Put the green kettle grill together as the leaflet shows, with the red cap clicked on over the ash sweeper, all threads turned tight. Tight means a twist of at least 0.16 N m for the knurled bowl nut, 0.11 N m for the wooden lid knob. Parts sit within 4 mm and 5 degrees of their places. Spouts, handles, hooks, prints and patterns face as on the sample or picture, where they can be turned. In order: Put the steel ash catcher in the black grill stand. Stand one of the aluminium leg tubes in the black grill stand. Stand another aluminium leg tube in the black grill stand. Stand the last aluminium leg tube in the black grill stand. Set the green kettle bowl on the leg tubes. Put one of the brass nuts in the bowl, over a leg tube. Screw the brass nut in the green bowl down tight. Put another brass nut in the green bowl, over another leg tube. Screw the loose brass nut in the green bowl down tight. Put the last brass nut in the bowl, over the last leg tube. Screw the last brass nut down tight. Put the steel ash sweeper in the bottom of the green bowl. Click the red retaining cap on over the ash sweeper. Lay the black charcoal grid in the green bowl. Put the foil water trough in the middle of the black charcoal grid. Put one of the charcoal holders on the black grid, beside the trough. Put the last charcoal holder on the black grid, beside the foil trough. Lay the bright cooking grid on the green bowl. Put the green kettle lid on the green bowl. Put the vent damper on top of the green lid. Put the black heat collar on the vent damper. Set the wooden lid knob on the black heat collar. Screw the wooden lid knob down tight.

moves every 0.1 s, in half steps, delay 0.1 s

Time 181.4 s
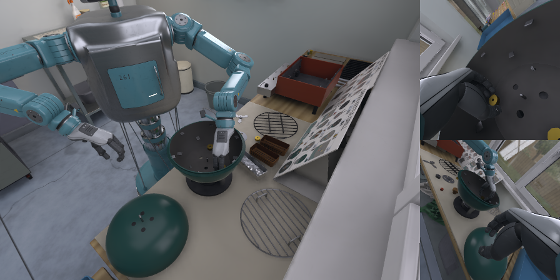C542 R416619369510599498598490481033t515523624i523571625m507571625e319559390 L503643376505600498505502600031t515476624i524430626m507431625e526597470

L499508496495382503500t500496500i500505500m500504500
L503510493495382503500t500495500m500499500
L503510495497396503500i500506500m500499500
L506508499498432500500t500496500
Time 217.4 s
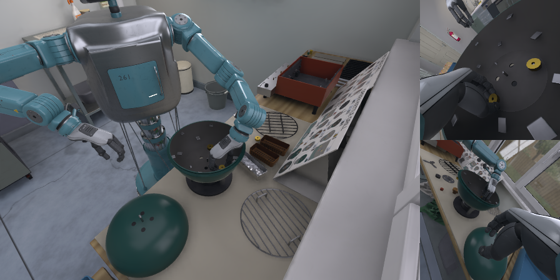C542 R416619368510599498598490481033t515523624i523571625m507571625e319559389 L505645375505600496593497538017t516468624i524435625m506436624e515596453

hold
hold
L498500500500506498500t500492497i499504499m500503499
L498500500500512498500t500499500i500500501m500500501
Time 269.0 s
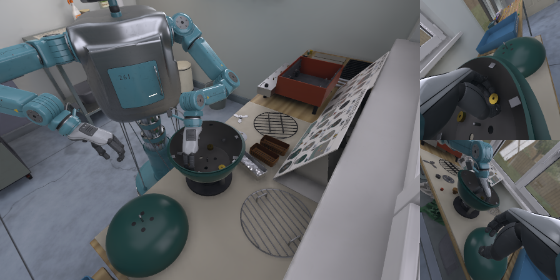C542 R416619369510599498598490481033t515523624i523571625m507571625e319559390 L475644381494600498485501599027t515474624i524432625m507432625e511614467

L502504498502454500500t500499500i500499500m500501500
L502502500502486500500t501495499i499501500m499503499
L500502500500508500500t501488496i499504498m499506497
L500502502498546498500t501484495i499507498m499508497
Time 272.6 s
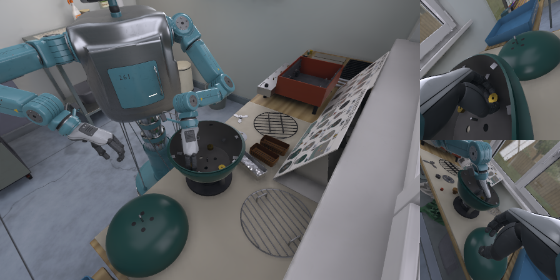C542 R416619369510599498598490481033t515523624i523571625m507571625e319559390 L475645380495600498495502600018t516467623i524434625m506435625e513614468

L502500502494610499500t501485495i499510497m500508497
L502500500494608499500
L500500500493608497500
L500500500495610497500
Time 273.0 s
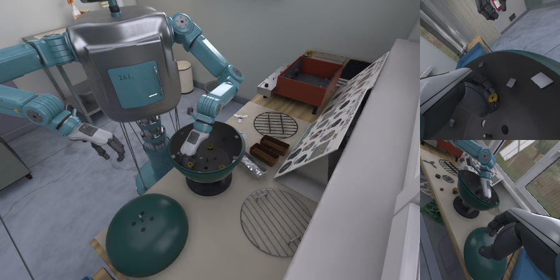C542 R416619368510599498598490481033t515523624i523571625m507571625e319559390 L476645380495600498568505574017t516467623i524434625m507435625e517605463

L498500498495610497500
L496500499494606499500
L496498501496570501500
L496498501498528500500
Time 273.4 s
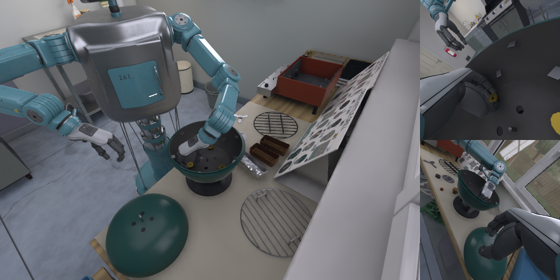C542 R416619368510600498598490481033t515523624i523571625m507571625e319559390 L476645380494600498599506508017t515468623i524435625m507436625e508598448

hold
hold
hold
L498500502500506498500t501492498i499504499m500504499
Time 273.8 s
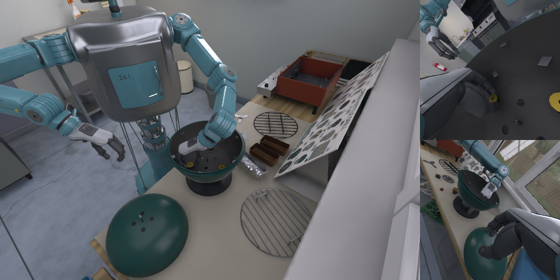C542 R416619368510599498598490481033t515523624i523571625m507571625e319559390 L476645380494600498600506503017t515468623i524435625m507436625e508598448

L499500504500510498500t500499500i500499500m500499500
L499500504500502500500t500501500
L500500502500486500500t500501500i500498500m500498500
L502498502502448500500t501501500i500498500m500498500
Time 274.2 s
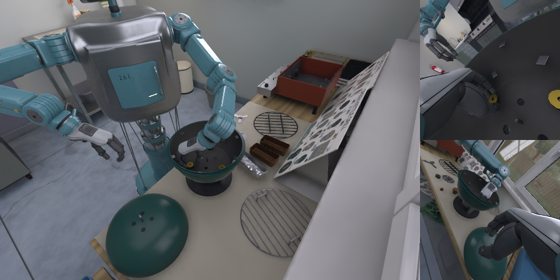C542 R416619368510599498598490481033t515523624i523571625m507571625e319559390 L475645380494600498600506500021t514471624i524434625m507435625e508598448

L505494503506410501500t501502500i500497500m500497500
L503490503507394503500i500499500
L500488502505392503500m500499499
L496492501505394503500i500501500e515536558
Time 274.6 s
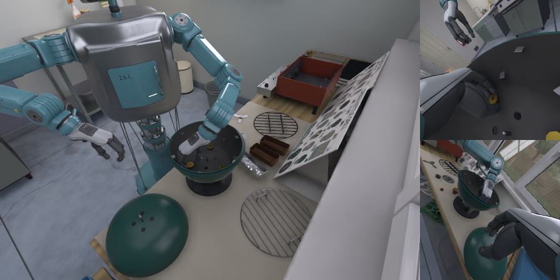C542 R416619369510599498598490481033t515523624i523571625m507571625e319559390 L476644380495600499586505550026t515472624i524432625m507430626e515603459

L494498501505394505500t500502500e491546541
L496504499505390505500t500503500i500499500
L498506498505388503500t500500501i500499501m500500501
L497508497507388503500t500496501i500503501m500504501
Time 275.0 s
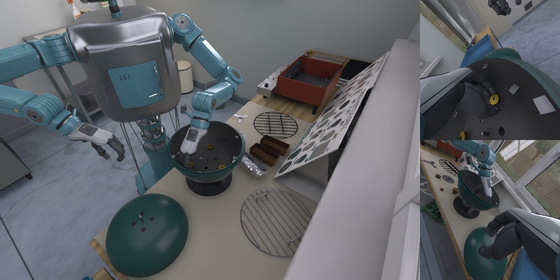C542 R416619369510599498598490481033t515523624i523571625m507571625e319559390 L475643381494600499517502598028t515474624i524432625m507431625e513613468

L497510497507390503500t500496500
L499508496504418501500t500496500i500505500m500505500
L502504498502454500500t500496499i500502499m500502499
L502502500502488498500t501491498i499503499m499504498
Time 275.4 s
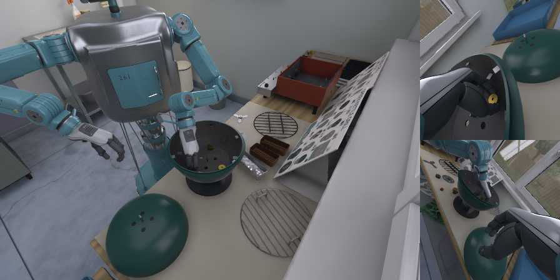C542 R416619368510599498598490481033t515523624i523571625m507571625e319559390 L475644380493600497453499588021t515470625i524435626m507434626e502619463

L500502502502510498500t502486495i499505498m499506497
L500502502500546498500
L501502504496584499500t501487496i499506498
L503500503493608497500t500486496i499508498m500507498
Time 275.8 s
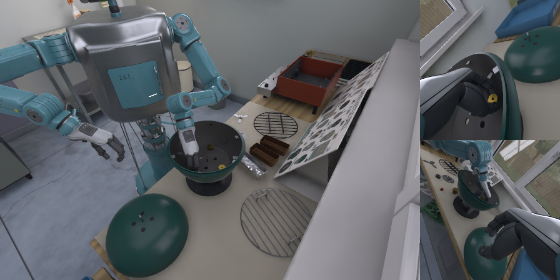C542 R416619369510599498598490481033t515523624i523571625m507571625e319559390 L475645380494600498463499593017t516468624i524436625m506435625e504618464

L503500503493614497500t499485495m500508497
L502500502494612499500i499509497
L502500500494610499500t499487496
L504500499494608499500
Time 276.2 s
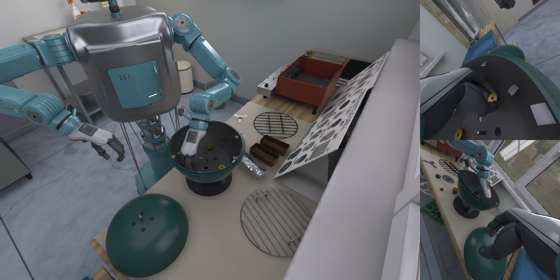C542 R416619369510599498598490481033t515523624i523571625m507571625e319559390 L475645380495600498539503592016t517466623i524435625m506434625e516610468

L502500498494610499500
L500500498493610497500t495488495
L498500498493612497500
L498498498494586499500t492488496m501506498
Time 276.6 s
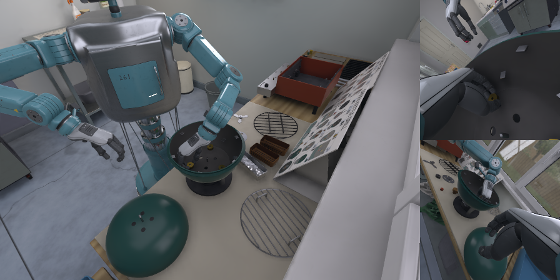C542 R416619369510599498598490481033t515523624i523571625m507571625e319559390 L476645380495600498596505529015t521465623i524436625m505436624e511600452

L498498498496544501500
L498498498t489487495m501507497
hold
Lt487487495i499506498m501506497
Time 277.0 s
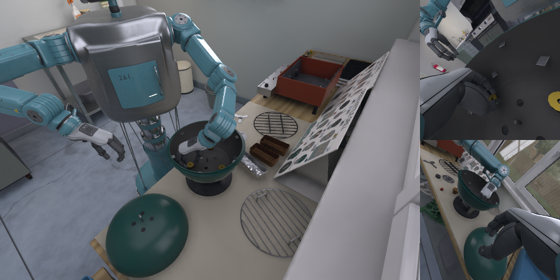C542 R416619369510599498598490481033t515523624i523571625m507571625e319559390 L475645380494600497600506501014t523466623i524437624m505436625e507598448

L498498498500502500500t491491497i499504499m501505498
L500498498500508500500t497497500i500501500m500501500
L502500498498512498500t501500500i500498500m499500500
L501500496500502498500t501501500i500497500m499500500
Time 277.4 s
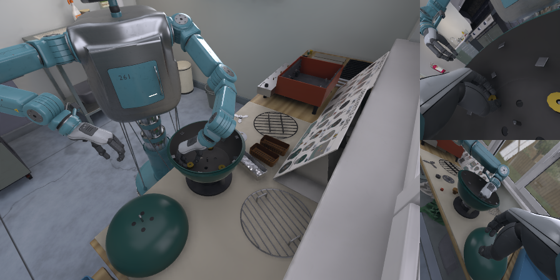C542 R416619369510599498598490481033t515523624i523571625m507571625e319559390 L475645380494600498600506498015t521466623i524438624m506435625e507598447

L502500498502482500500t500502499i500497500m500499499
L504496499504442501500t499503500i500497501m500498500
L504492501504406501500t499503500i500497500m500497499
L502490502505392503500
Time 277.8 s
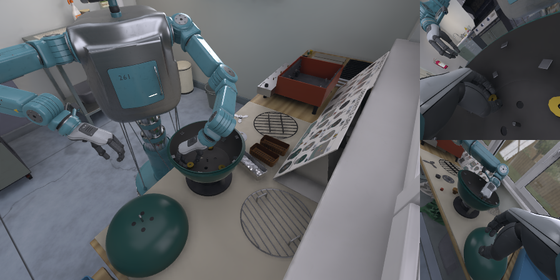C542 R416619369510599498598490481033t515523624i523571625m507571625e319559390 L476644380495600498597505523021t523469623i524433625m505432625e513602455

L500490502505392503500m500499500
L497494503507392505500t499502500e513536557
L494498501507392505500t496504501i500499501
L494504499507390503500t494505501m501500500e470548521
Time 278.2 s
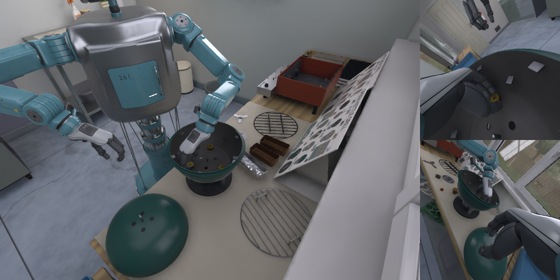C542 R416619369510599498598490481033t515523624i523571625m507571625e319559390 L476643381495600499553504585024t522471623i524432624m505431625e517609467

L496508499505388503500i500499501
L497510497505384503500t496503500i500499500
L499510496507390503500t497499500i500502500m500501500
L499506496504426501500t498496500i500505500m500504500
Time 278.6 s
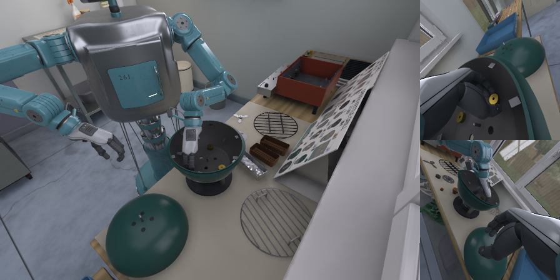C542 R416619369510599498598490481033t515523624i523571625m507571625e319559390 L475644380494600498486501599029t517475624i524431625m506431625e509616467

Li500504500
L502504500502494500500t500496500i500505500m500504500
Lt500496500i500505500m500504500
Lt500501500i500499500m500504500
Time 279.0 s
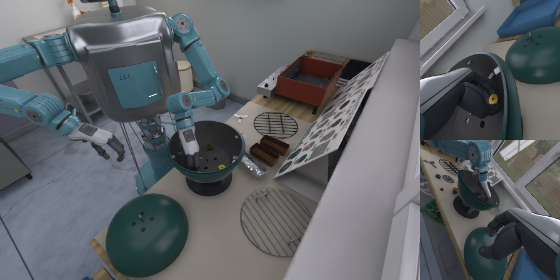C542 R416619369510599498598490481033t515523624i523571625m507571625e319559390 L475645380493600497454499589021t515472624i524435625m506435625e502619464

Li500499500m500501500
Lt501489497i499506498m500504498
Lt502478493i498512496m500508496
L498500500500502500500t502478493i498512496m500509496
L498500500500520498500t502478492i498512496m499510496
L498502500498540498500
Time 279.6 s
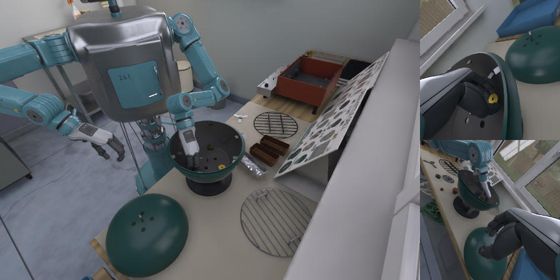C542 R416619369510599498598490481033t515523624i523571625m507571625e319559390 L475645380494600498455499589017t515470624i524437625m507437624e502619464

L498502500496552499500
L498502500496556499500t502476491i498514495m500510496
L498500500498556498500t500473489i498517494m500510495
L496500501498554500500t499471488i498519494m500511495
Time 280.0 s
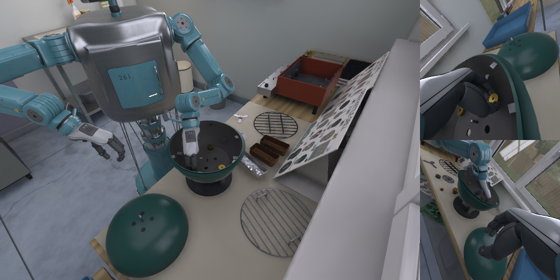C542 R416619369510599498598490481033t515523624i523571625m507571625e319559390 L475645380495600498491502600016t519469623i523436625m505440624e510616468

L494500501498536500500t497471488i497520493
L494500499498516500500
L494500499t494473488
hold
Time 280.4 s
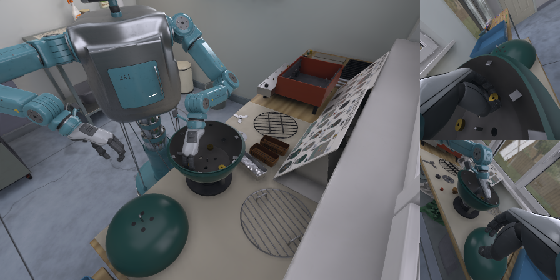C542 R416619369510599498598490481033t515523624i523571625m507571625e319559390 L476645380495600497511503599014t521467623i524436626m504440624e512614469

hold
L494498499500496502500t496484495i499511497m501505498
L494498499502492502500t500499500i500501500m500501500
L494498499502492502500t500501500i500499500m500499500
Lt500501500i499498500m500498500
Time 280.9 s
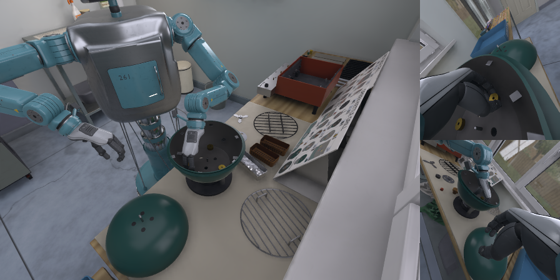C542 R416619369510599498598490481033t515523624i523571625m507571625e319559390 L475645380495600498509503600015t521468624i524435626m504440624e512614469

Lt500501500i499498500m500498500
Lt500502500i500497500m500497500
Lt498507500i500495500m501493500
Lt496506500i500497499m501491500
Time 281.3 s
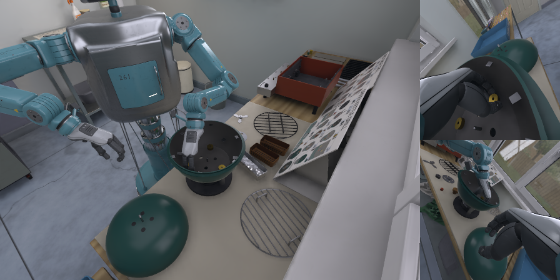C542 R416619369510599498598490481033t515523624i523571625m507571625e319559390 L475645380494600498507502600021t521471624i523432626m504436624e512614468

Lt495505500m502491500
Lm502497501
Lt497496500i500504500m502503501
Lm501503501
